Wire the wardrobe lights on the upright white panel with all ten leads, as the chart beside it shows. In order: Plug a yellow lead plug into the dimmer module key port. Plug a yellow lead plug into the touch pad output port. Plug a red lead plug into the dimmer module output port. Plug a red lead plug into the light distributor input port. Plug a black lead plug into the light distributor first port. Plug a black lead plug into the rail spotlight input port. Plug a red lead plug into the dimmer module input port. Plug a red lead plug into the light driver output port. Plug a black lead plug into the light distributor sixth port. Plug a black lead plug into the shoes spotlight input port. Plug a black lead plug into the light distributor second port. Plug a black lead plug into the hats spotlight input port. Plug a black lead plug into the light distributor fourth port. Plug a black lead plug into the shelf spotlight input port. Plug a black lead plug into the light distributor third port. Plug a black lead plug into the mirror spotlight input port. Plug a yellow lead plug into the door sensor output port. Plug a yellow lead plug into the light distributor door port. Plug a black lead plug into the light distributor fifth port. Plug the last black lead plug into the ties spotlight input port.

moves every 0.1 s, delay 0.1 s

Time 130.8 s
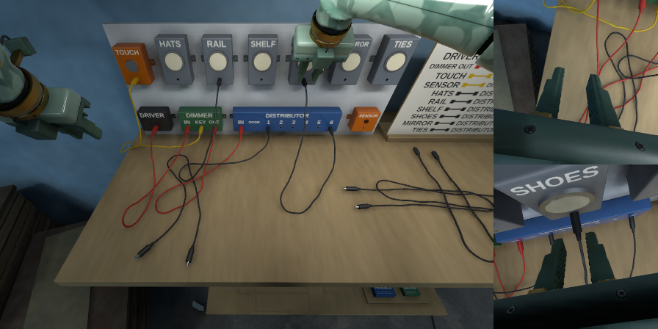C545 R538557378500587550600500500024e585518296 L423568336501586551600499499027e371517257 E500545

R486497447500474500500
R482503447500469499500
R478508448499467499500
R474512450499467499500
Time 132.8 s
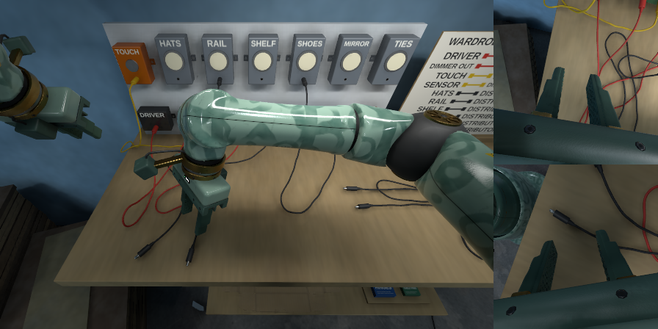C545 R474598303477595480434500575046e559549302 L423568336501586551600499499027e372517257 E500545

R498525493490477508500
R500515496493484505500
R500507498497492503500
hold
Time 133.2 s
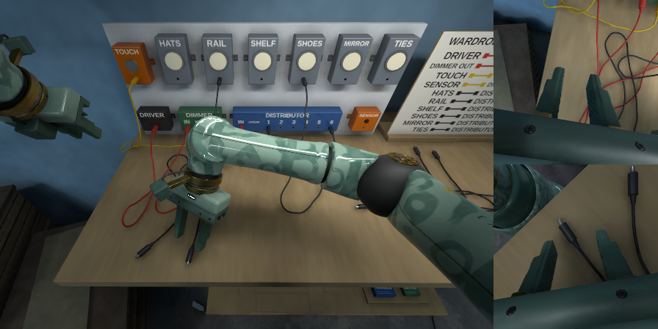C545 R472609299477588458412500547046e553562299 L423568336501586551600499499027e371517257 E500545

hold
R501499500
R501499500500498499480
R501500499500489499500
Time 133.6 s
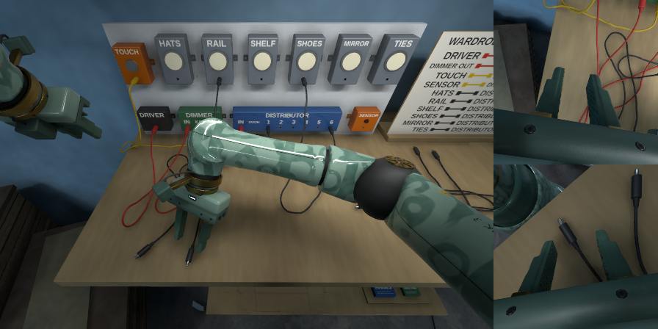C545 R472610299477587457411499545046e553563299 L423568336501586551600499499027e371517257 E500545

R501502498500479499500
R501502498499473500500
R501502498499474500500
R502503497500484499500
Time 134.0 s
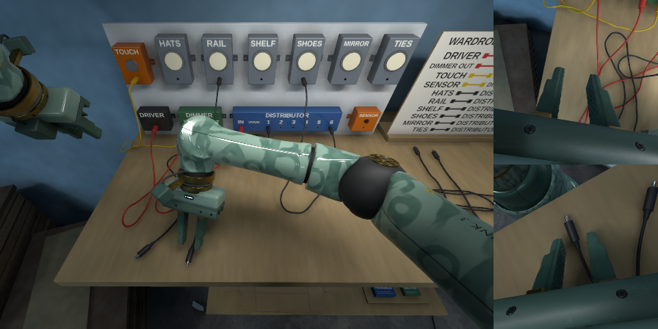C545 R472610299490587451402500521026e545562298 L423568336501586551600499499027e371517257 E500545

R502504497501494499500
R503504497
R502504496
R501504497
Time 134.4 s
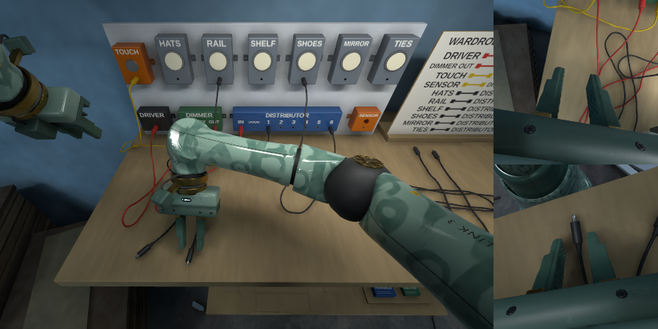C545 R473612298498587450400501506026e541561297 L423568336501586551600499499027e371517257 E500545

R499505497
R498504496
R498503495
R498503496
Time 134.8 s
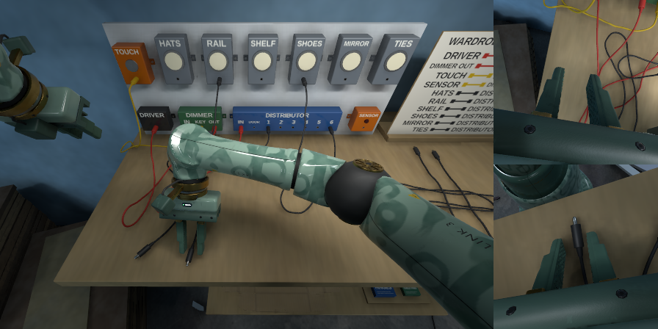C545 R473614296498587450400501506026e541563296 L423568336501586551600499499027e371517257 E500545

R498503496
R500500500
hold
hold
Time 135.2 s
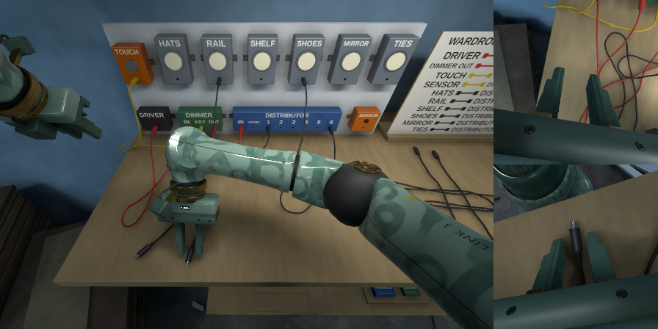C545 R472614296498587450400501506026e541563296 L423568336501586551600499499027e371517257 E500545

hold
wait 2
R500500499500500500474
hold
R500499499
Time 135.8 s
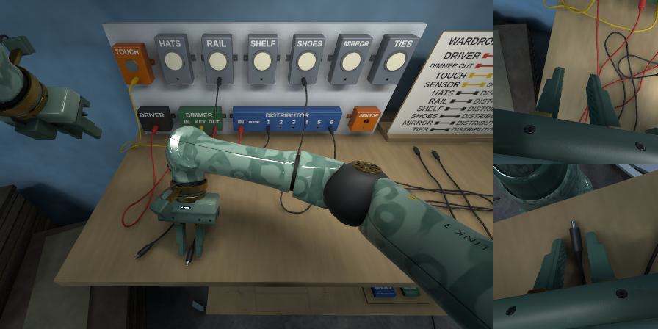C545 R472614296498587450400501506012e541563296 L423568336501586551600499499027e371517257 E500545

hold
hold
hold
R500494500
R501488501
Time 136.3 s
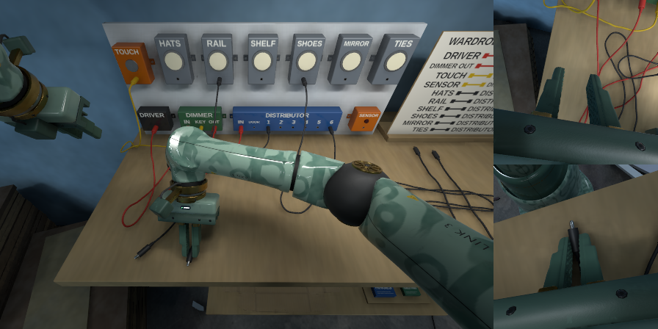C545 R472614296498587450400501506010e541563296 L423568336501586551600499499027e371517257 E500545

R503477502501501500500
R506469505502504500500
R511464511506513499500
R516465517510522498500
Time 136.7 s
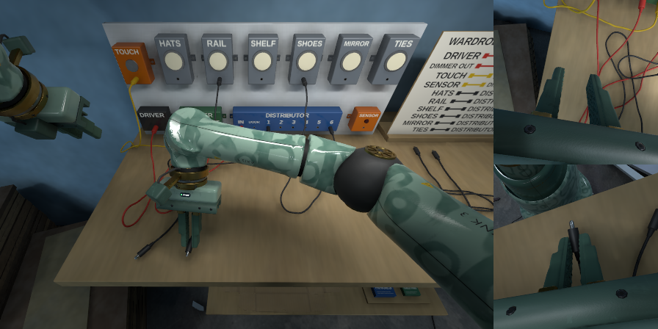C545 R474604297495588453401501511010e544558299 L423568336501586551600499499027e371517257 E500545

R523470521513529496500
R528476524514533494500
R533482524511534493500
R536486523507533494500
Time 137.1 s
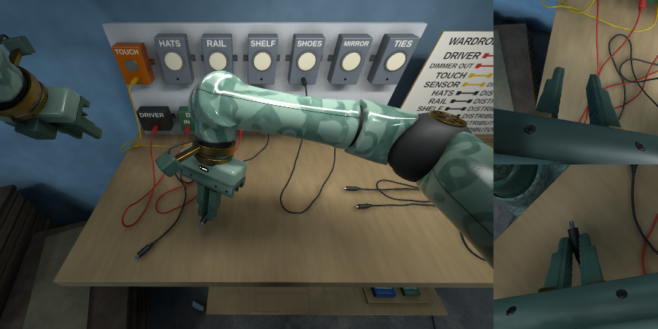C545 R484592307486596476415500553010e560547303 L423568336501586551600499499027e371517257 E500545

R537490523503533496500
R538493522501534498500
R538496523500534500500
R537498524499534500500
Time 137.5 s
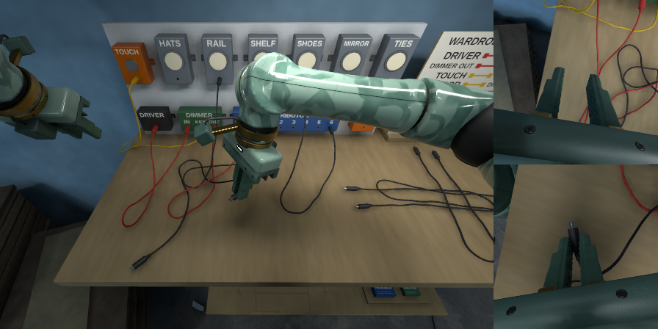C545 R500589316482598490451500587010e577539301 L423568336501586551600499499027e371517257 E500545

R536500526499534501500
R534501528499534502500
R531502531499533506500
R529502534501533510500
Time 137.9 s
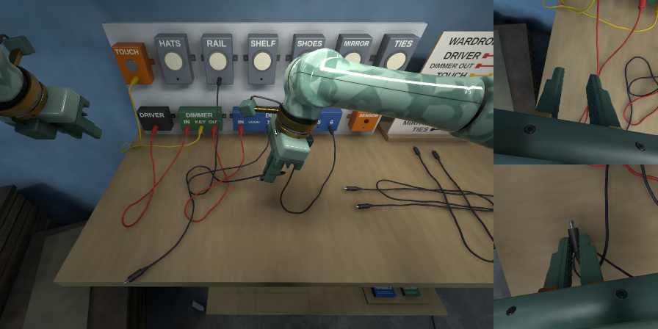C545 R514589328476597499499501600010e592537297 L423568336501586551600499499027e371517257 E500545

R526503538503534512500
R523504540504534512500
R520504543505534511500
R518505544506534510500
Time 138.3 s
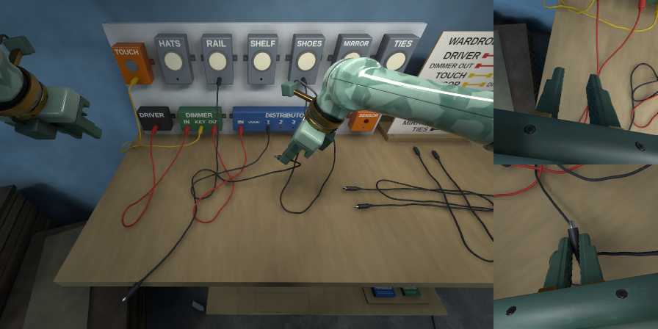C545 R525591344464592518547501588010e602541291 L423568336501586551600499499027e371517257 E500545

R516505544506534507500
R515506544504534503500
R512507544502534501500
R510507543501534500500
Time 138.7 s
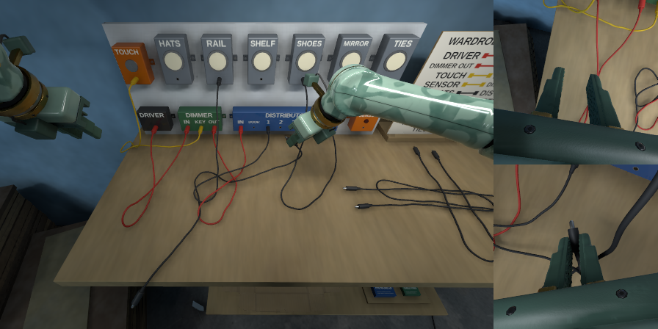C545 R532594363472587540583501555010e602544291 L423568336501586551600500499027e371517257 E500545

R508507538501534500500
R506506531500532499500
R503504521500525499500
R501502513501517499500
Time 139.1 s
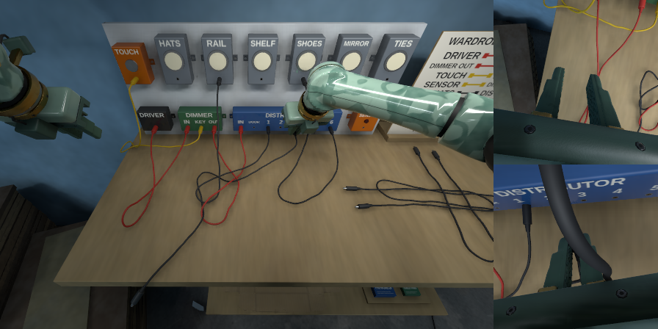C545 R535596378494587549599501511010e590543297 L423568336501586551600500499027e371517257 E500545

R500500506501509500500
R500499501500503500500
hold
hold
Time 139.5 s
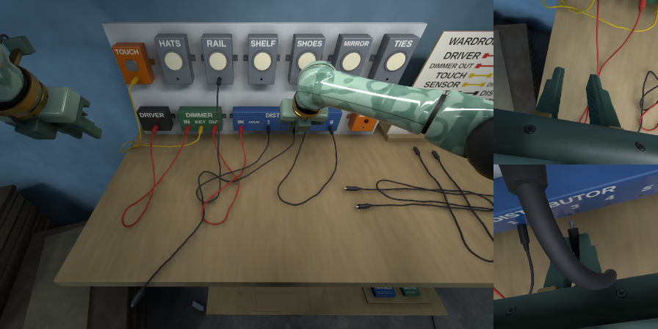C545 R536597380500586550600501499010e585543299 L423568336501586551600499499027e371517257 E500545

hold
hold
hold
hold
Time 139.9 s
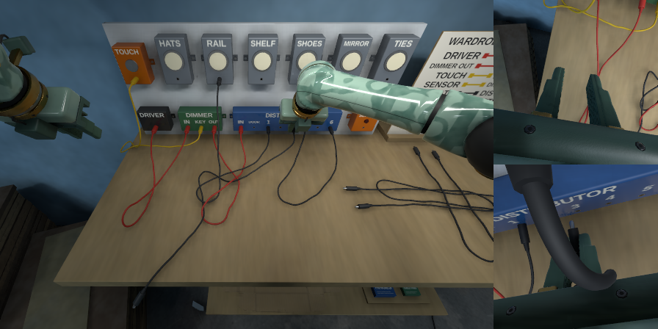C545 R535597380500587550600500499010e585543299 L423568336501586551600499499027e371517257 E500545

hold
hold
hold
R495501500e496497501
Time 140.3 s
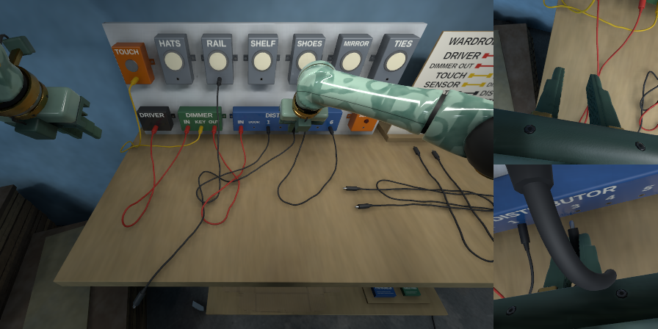C545 R535597380500587550600500499010e585543299 L423568336501586551600499499027e371517257 E500545

R490503500
R485507500501500500500
R483512501502500500500
R488513504
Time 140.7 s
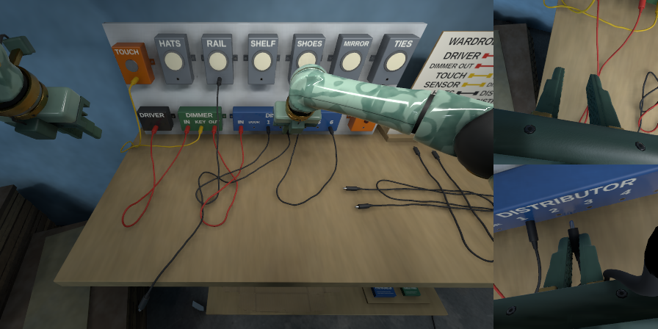C545 R531599380500586551600500499010e582543300 L423568336501586551600499499027e371517257 E500545

R492512506502499500500
R497507506
R499502506
R500499506
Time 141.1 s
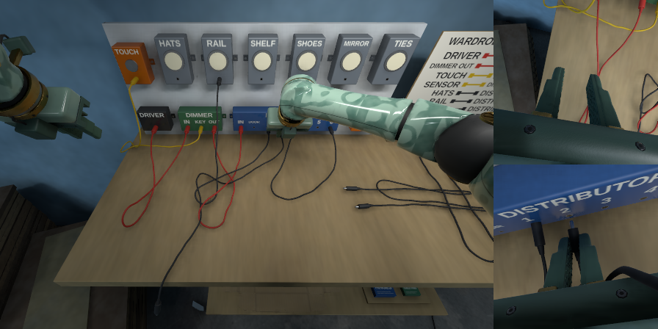C545 R528603383500585553600500500010e577546301 L423568336501586551600499499027e371517257 E500545

R500499506
R500500508
R501501510
R501500511
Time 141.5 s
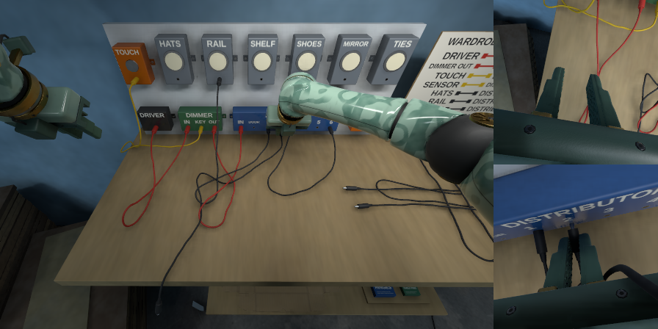C545 R528603386500586552600500500010e574547302 L423567336501586551600499499027e371517257 E500545

R502500513
R502500513502501500500
hold
hold
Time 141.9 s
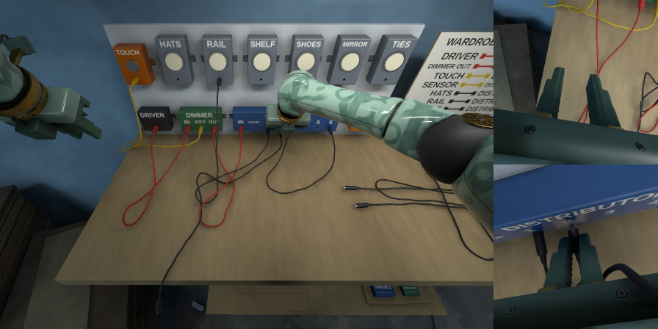C545 R527603387500587550600500500010e572547303 L423567336501586551600499499027e371517258 E500545

hold
R501500505
R500500499
R500500497
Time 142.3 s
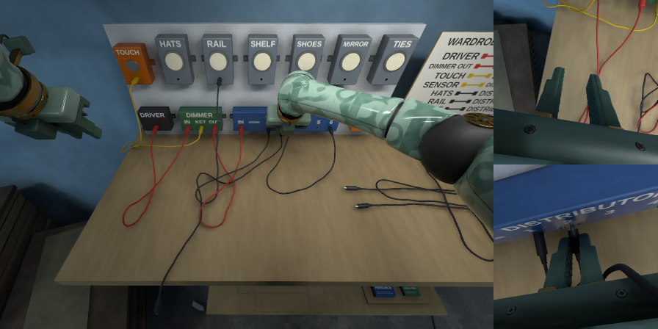C545 R528603386500586551600500500010e573547302 L423567336501586551600499499027e371517258 E500545

R499501497
hold
R499501497
hold
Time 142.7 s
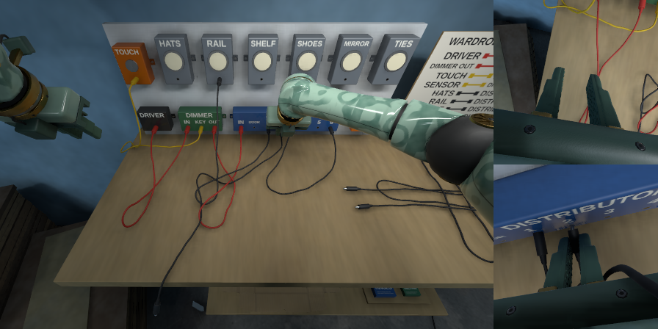C545 R528603385500585553600500499010e575547301 L423568336501586551600499499027e371517257 E500545

hold
hold
R500501498
R500500499499500500510
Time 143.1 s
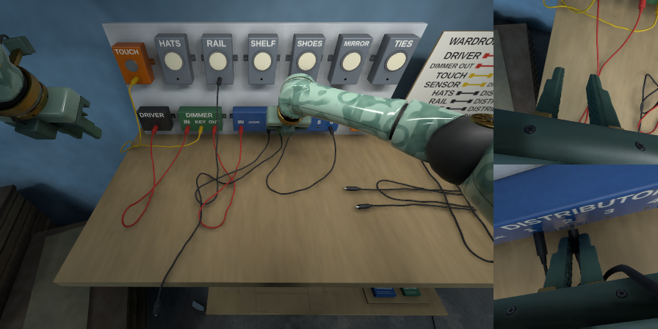C545 R528603385500585553600500499010e575547301 L423568336501586551600499499027e371517257 E500545

R500500499499500500509
R500499499
R500499496
R500499493
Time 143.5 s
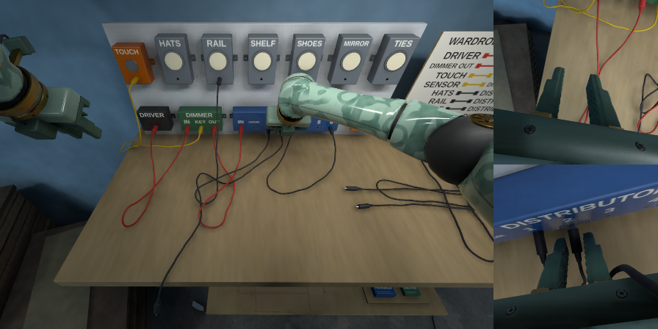C545 R528603385500585552600500499019e574547301 L423568336501586551600499499027e371517257 E500545

hold
hold
hold
R500500499500500500481
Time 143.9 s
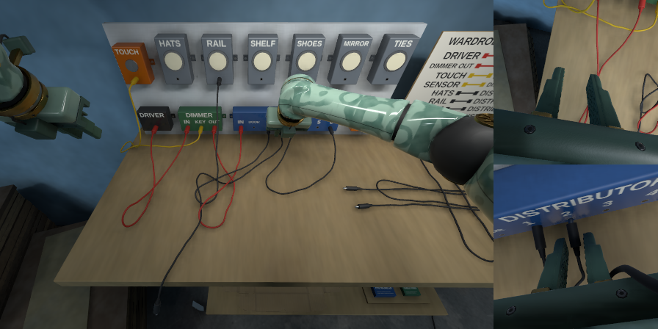C545 R528603384500585553600500499019e576547301 L423568336501586551600499499027e371517257 E500545

hold
hold
hold
R500499501
R500499504
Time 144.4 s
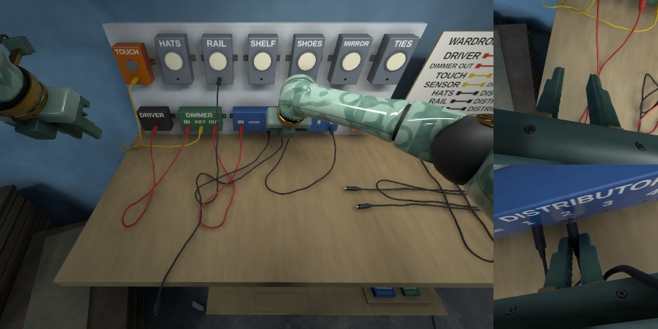C545 R528603383500585553600500499010e576547301 L423568336501586551600499499027e371517257 E500545

R500500507
R500500510
R501500511
hold
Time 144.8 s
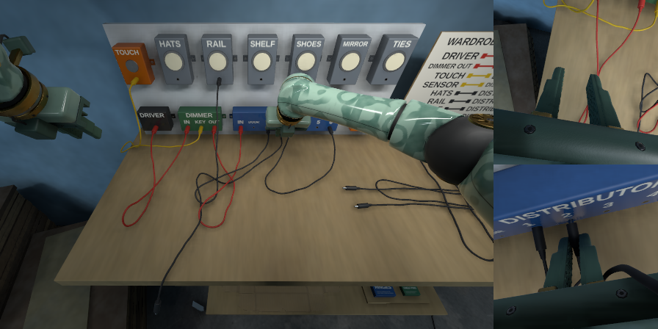C545 R527604385500586551600500499010e574547302 L423567336501586551600499499027e371517258 E500545

hold
hold
hold
hold
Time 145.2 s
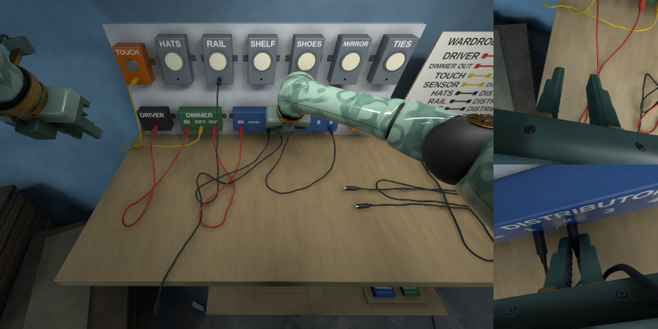C545 R528603386500586551600500499010e573547302 L423567336501586551600499499027e371517257 E500545

R500500506
R500500504
R500500501
R500500500501500500514
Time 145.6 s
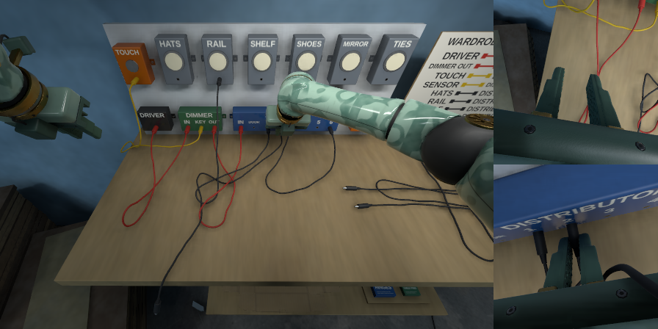C545 R528603386500586552600500499010e573547302 L423567336501586551600499499027e371517257 E500545

hold
R500500499
hold
R500496497
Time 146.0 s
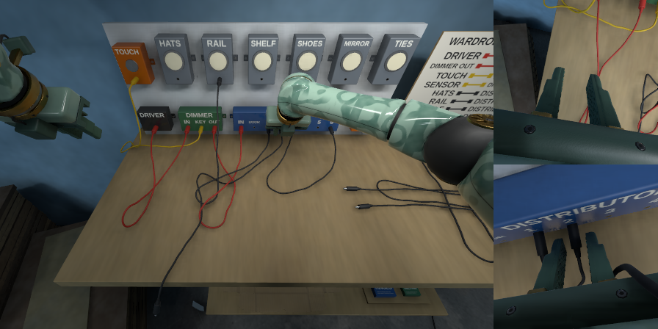C545 R528603385500585552600500499024e574547301 L423568336501586551600499499027e371517257 E500545

R500490494
R501482483e517485498
R502476468
R504475453
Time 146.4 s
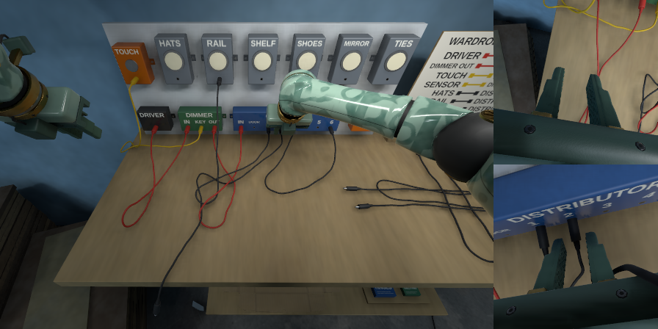C545 R528600382500585553600500499024e578545301 L423568336501586551600499499027e371517257 E500545

R507479443
R512483440499499500500
R519486440e539482481
R527485444
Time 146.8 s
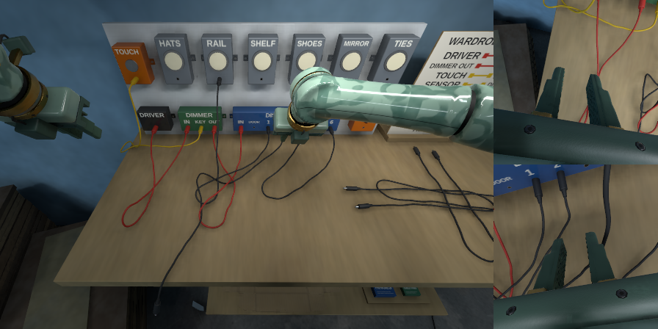C545 R531591360500585553600500500024e594537296 L423568336501586551600499499027e371517257 E500545

R536482450
R545480460
R553477472
R557474482
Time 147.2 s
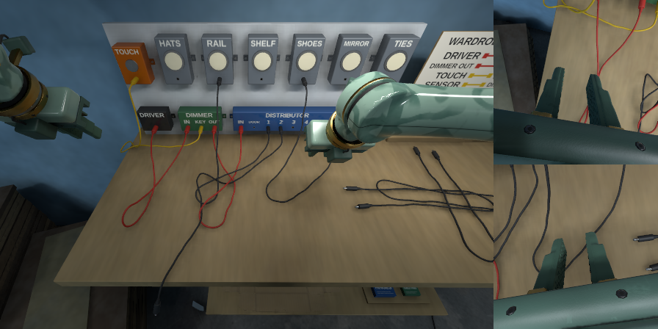C545 R545584339500585553600501500024e613531283 L423568336501586551600499499027e371517257 E500545

R559473488498501499500
R555475493
R548478497
R537483499500500499500
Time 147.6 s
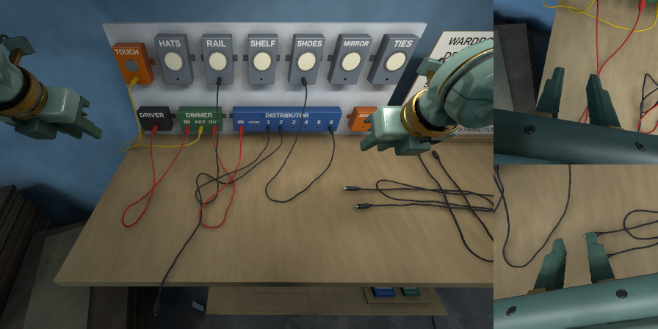C545 R568573334500586551600500499024e628530264 L423568336501586551600499499027e371517257 E500545

R524488499
R513494500
R505497500
hold
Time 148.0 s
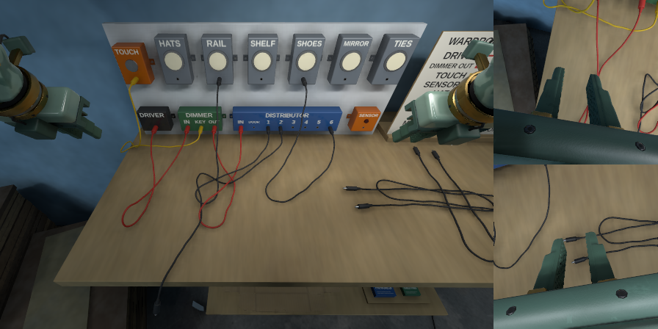C545 R579568333500586551600500500024e632530256 L423568336501586551600499499027e371517257 E500545

hold
hold
L503501497500506500497
L506503494500512500500
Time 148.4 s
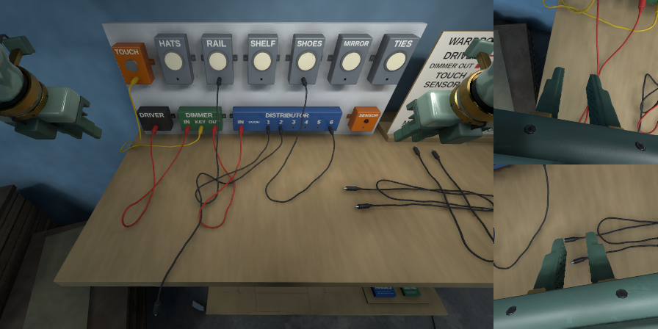C545 R580568333500586551600500499024e632530256 L423568336501586551600500498027e371517257 E500545

L512506490500521500500
L516508486500529500500
L520510482499533500500
L521511480499534500500
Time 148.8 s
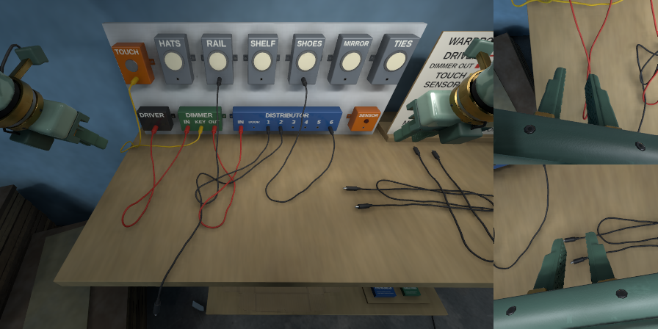C545 R580568333500586551600500499024e632530256 L428570331518586548594500465024e369522254 E500545

L521512479498535501500
L521512478497535502500
L520512477495534505500e505497511
L518512477494534509500e509491518
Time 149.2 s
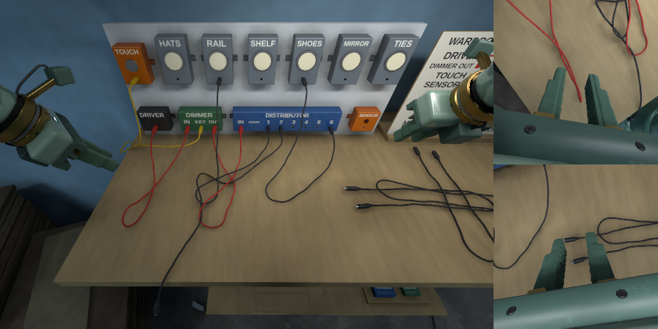C545 R580568333500586551600500499024e632530256 L437575322537588531565500424024e367526252 E500545

L517512477494534511500e512488522
L517512477495534512500e514488524
L516512478496534512500
L515512479498534512500
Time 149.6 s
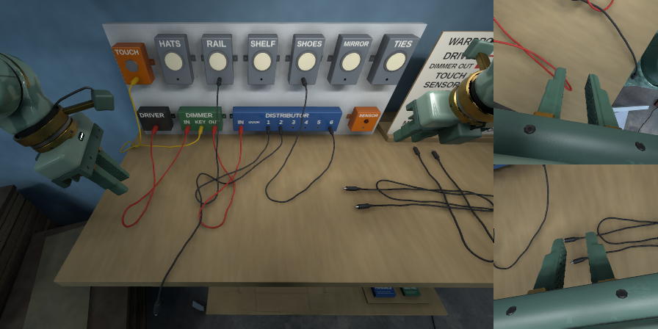C545 R580568333501586551600500499024e632530256 L444581312531595507520500402024e372522261 E500545

L516512479499534509500
L517511479500534505500
L517511480500534502500
L516511480500534501500
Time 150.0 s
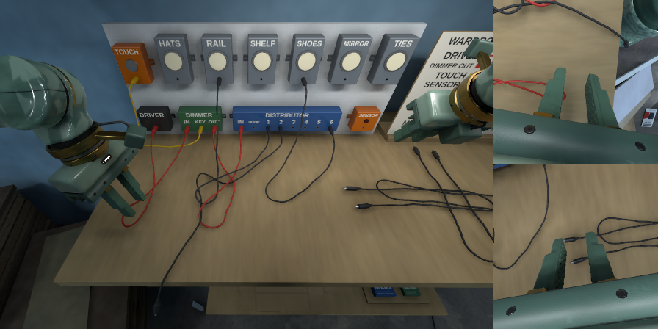C545 R580568333501586551600500499024e632530256 L451586304520598493470500404024e378520270 E500545

L516512480500534500500e512504516
L517512480500534500500e514503518
L516513481500534500500e515506518
L514515482500534500500e515509518
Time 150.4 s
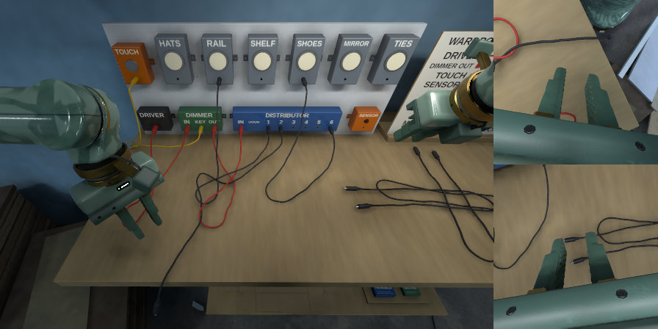C545 R580568333501586551600500499024e632530256 L458591295514598485428500431024e384522277 E500545

L512519484499534500500e517512519
L510522487498534499500
L507523489492533498500
L504524489486533498500
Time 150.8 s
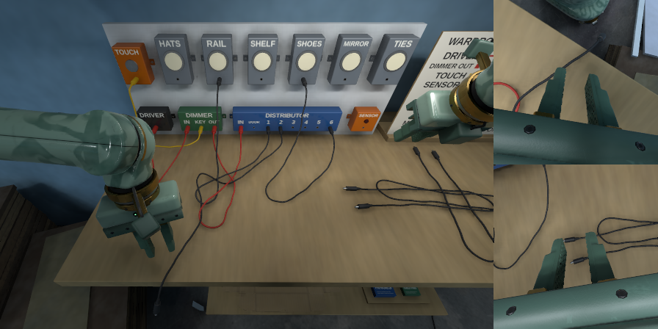C545 R580568333501586551600500499024e632530256 L462599289505597477403499474024e390527285 E500545

R500500500 L501521492483533499500
L499517494483532500500
L498512496487525501500
L498507498492517502500
